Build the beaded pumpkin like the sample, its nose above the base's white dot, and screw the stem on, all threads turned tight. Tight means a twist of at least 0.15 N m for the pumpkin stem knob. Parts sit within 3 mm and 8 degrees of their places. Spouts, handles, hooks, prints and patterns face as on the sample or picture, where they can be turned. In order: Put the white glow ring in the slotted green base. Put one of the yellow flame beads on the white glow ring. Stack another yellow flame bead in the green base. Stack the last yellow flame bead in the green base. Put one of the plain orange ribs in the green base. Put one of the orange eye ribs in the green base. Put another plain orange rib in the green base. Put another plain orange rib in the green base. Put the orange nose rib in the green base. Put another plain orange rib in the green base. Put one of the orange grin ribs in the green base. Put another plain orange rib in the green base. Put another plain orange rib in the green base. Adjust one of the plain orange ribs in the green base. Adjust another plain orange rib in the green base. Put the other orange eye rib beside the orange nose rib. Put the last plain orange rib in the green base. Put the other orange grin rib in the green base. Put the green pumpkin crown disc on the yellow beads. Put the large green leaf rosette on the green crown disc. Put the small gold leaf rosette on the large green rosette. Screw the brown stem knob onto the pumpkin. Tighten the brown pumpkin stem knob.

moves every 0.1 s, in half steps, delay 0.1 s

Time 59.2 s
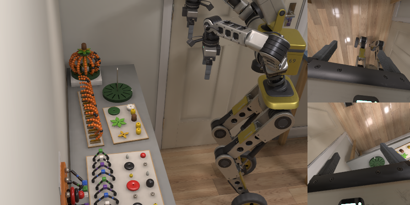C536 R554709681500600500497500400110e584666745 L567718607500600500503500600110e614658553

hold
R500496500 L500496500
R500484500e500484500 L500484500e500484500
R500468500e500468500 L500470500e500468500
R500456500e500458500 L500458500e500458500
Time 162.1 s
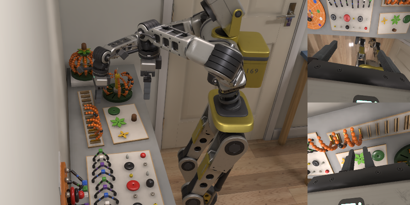C536 R450756597490599486474511596023e505704658 L503689528500600500498500600110e553629477

R500518500
R500532500
R500540500
R502536501
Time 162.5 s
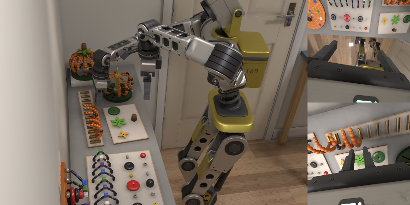C536 R450761597490599486474511596023e505705657 L503689528500600500498500600110e553629477

R500524500
R498512508
R496502514
R497498512
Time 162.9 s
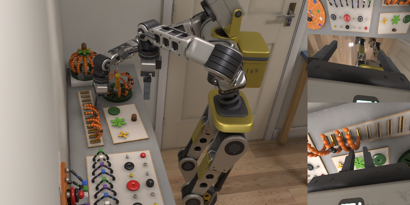C536 R450765598490599486474511596023e506708657 L503689528500600500498500600110e553629477

R497500505
R496512500
R493522497
R492528494
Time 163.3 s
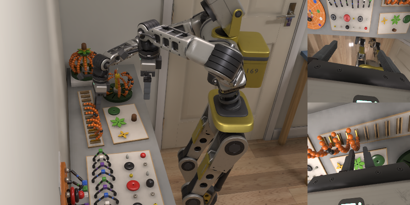C536 R449767599490599486474511596023e506708657 L503689528500600500498500600110e553629477

R492526494
R497516497
hold
R500500500
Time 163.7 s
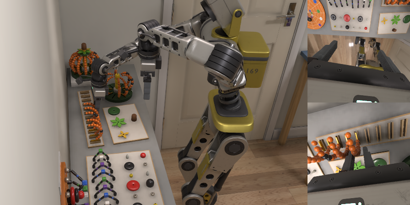C536 R448771598490599486474511596023e507709654 L503689528500600500498500600110e553629477

hold
R500500500500500500477
hold
R500500500
hold
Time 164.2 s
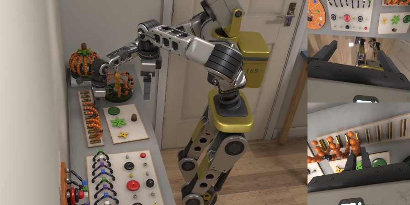C536 R448771598490599486474511596014e507709654 L503689528500600500498500600110e553629477

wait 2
R499486502
R498470504
R499448511
R502434523502496501500
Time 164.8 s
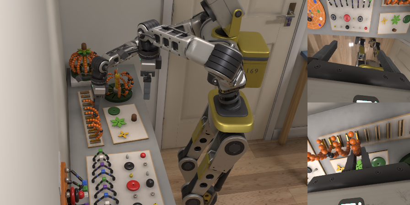C536 R448767599490599486474511596014e506708655 L503689528500600500498500600110e553629477

R506424549502480501500
R509424577502464501500
R509432599502446501500
R507440613502430501500
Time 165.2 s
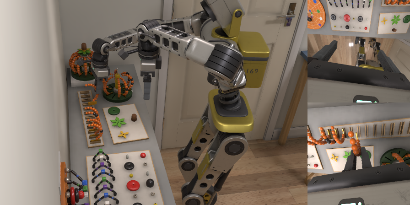C536 R449751611491599486456509589014e506702666 L503689528500600500498500600110e553629477

R504450621504422502500
R502458624504422502500
R500466628504422502500
R499474632503422503500
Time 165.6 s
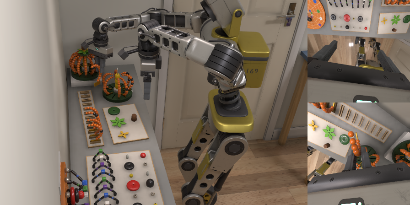C536 R450740638498599485415507552014e512694682 L503689528500600500498500600110e553629477

R497482631500422504500
R496488628500422504500
R497500620501428503500
R502514605503436503500
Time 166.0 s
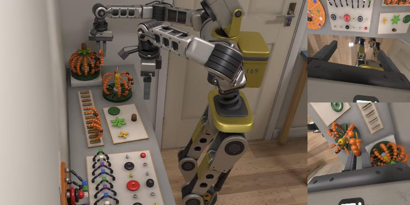C536 R449737663503599485400504504014e516689690 L503689528500600500498500600110e553629477

R506530573500448504500
R510544540501456503500
R517562501501454503500
R523578473499450502500
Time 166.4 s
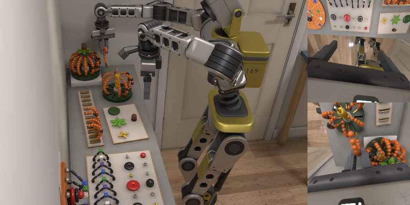C536 R450743679507599487407502464014e518689691 L503689528500600500498500600110e553629477

R524584458499456502500
R520580456499468502500
R514562469499482502500
R507540485500492500500
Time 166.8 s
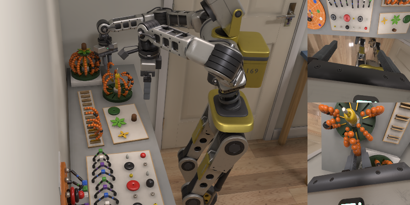C536 R455762671509599490424501435014e520696691 L503689528500600500498500600110e553629477

R502518496
hold
hold
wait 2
R498506499
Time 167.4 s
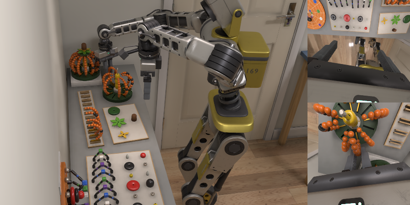C536 R456765670509599490425501434014e520698690 L503689528500600500498500600110e553629477

R497512501500498500500
R498518499
R500518500
R500520500
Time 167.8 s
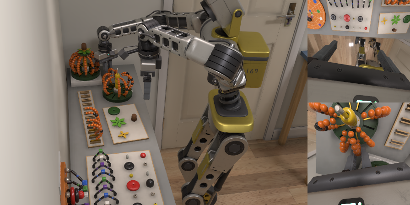C536 R455768670510599490426501433014e520699689 L503689528500600500498500600110e553629477

R500518500
R500512500
hold
hold
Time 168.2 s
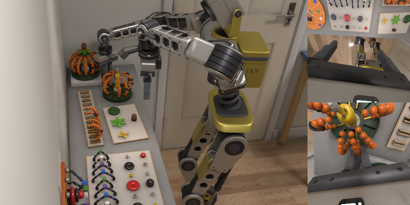C536 R455771671510599490426501433014e519701688 L503689528500600500498500600110e553629477

hold
R500500500500500500510
R500500500500500500509
hold
hold
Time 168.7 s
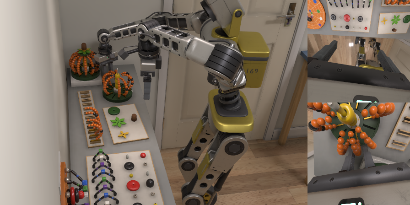C536 R455771670510599490426501433024e519701688 L503689528500600500498500600110e553629477

R500492500
R500478500
R500456500
R501434498
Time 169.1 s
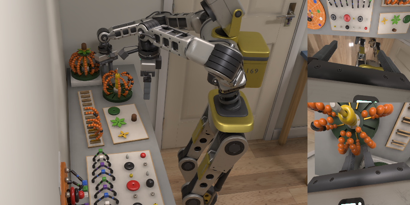C536 R455769670510599490426501433023e519700689 L503689528500600500498500600110e553629477

R499420493498510499500
R499418482498524499500
R498430462501540498500
R495448438501554498500
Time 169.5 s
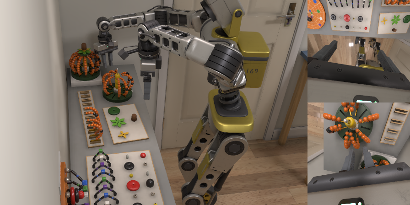C536 R455753669509599489420500440023e520694692 L503689528500600500498500600110e553629477

R493468420501566498500
R491484405501574498500
R491498396499578497500
R492508395499578497500
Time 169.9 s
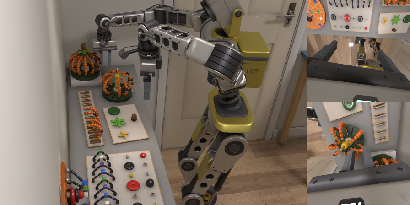C536 R454745652504599487402502482023e517693689 L503689528500600500498500600110e553629477

R492514397499580497500
R492516399499580497500
R490516398497580497500
R492518397497580497500
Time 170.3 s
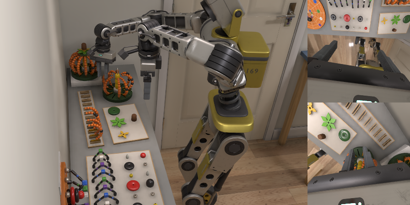C536 R452748630498599486408503540023e512697680 L503689528500600500498500600110e553629477

R492520399498578499500
R492520399498578499500
R494520404498572499500
R496522410498556499500
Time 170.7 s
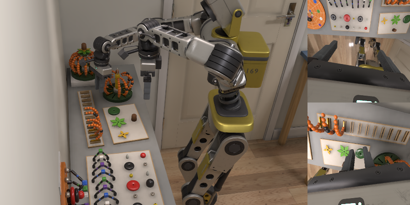C536 R451752607492599488446506584023e506701666 L503689528500600500498500600110e553629477

R496520428498536499500
R497516450497518501500
R499512473499508502500
R500506491500502500500
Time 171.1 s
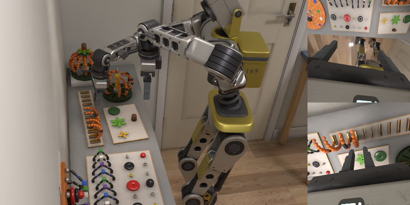C536 R450756592489599490473507596023e503703652 L503689528500600500498500600110e553629477

hold
hold
hold
R501514498
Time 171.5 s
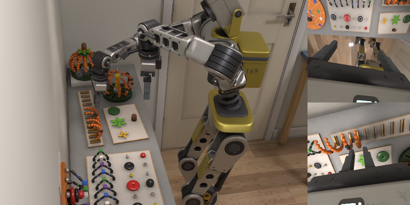C536 R450757590489599490474507596023e503703651 L503689528500600500498500600110e553629477

R502530496
R502548496
R499556497498500499500
R501552498
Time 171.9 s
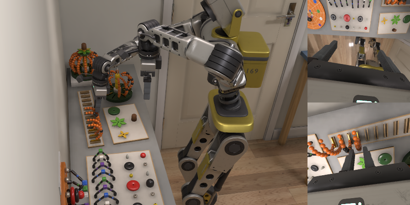C536 R450764590489599490474507596023e504706650 L503689528500600500498500600110e553629477

R501538498
R500520500
hold
hold
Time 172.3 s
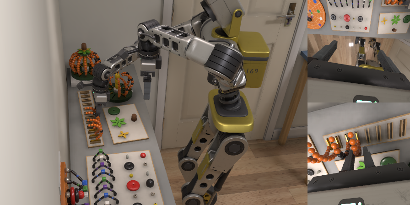C536 R450771590489599489474508596023e505709648 L503689528500600500498500600110e553629477

R500500500500500500477
hold
hold
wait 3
R500486500
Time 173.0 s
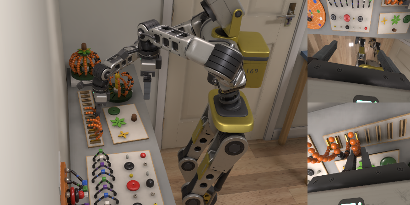C536 R450771590489599489474508596014e505709648 L503689528500600500498500600110e553629477

R499472502500502500500
R500460509499510502500
R502456519500522500500
R506462536503544499500e504498529
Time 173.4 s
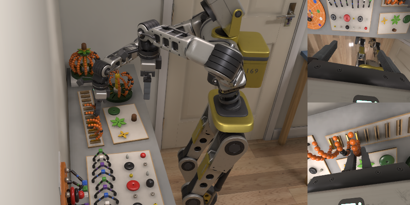C536 R450766590488599489477508597014e505707650 L503689528500600500498500600110e553629477

R509474548503564499500
R511488556503574499500
R512498559503578499500
R512506559503580499500
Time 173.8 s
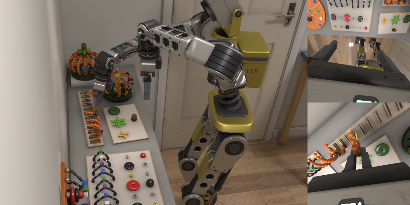C536 R452760600485599497519506598014e506708657 L503689528500600500498500600110e553629477

R515510558503580497500
R515512558503580497500
R516512556503578499500
R518512557501578498500
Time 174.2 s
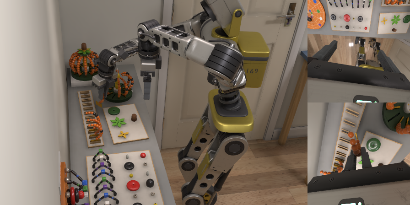C536 R455762613488599507571504570014e509711663 L503689528500600500498500600110e553629477

R519508555502580496500
R516506556502580496500
R516506556502578496500
R517506559499574497500
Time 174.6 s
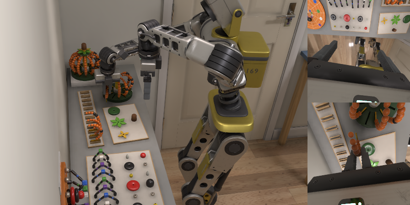C536 R458763625496599513598502518014e513714667 L503689528500600500498500600110e553629477

R516506556499566497500
R511506547501544498500
R509506533501522498500
R503504517
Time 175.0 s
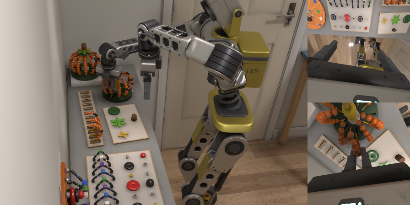C536 R461765637504599513596500472014e517715672 L503689528500600500498500600110e553629477

hold
R500500500
hold
R500500500
R500506500
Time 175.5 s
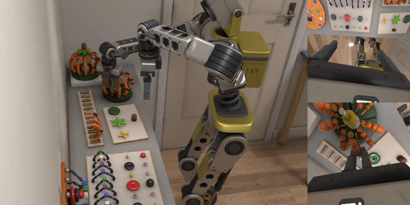C536 R462765639505599513595500469014e518716674 L503689528500600500498500600110e553629477

R500512500500502500500
R500518500
R500520500
R500520500
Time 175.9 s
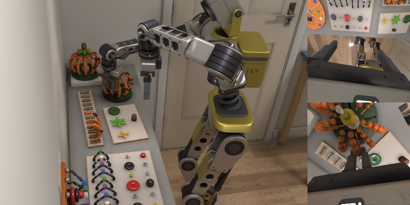C536 R462768639505599513595499468014e518716673 L503689528500600500498500600110e553629477

R500516500
R501510498
hold
hold
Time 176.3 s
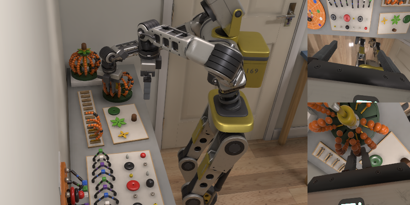C536 R462771639505599513595500468014e519717673 L503689528500600500498500600110e553629477

R500500500
R500500500500500500510
R500500500500500500509
hold
hold
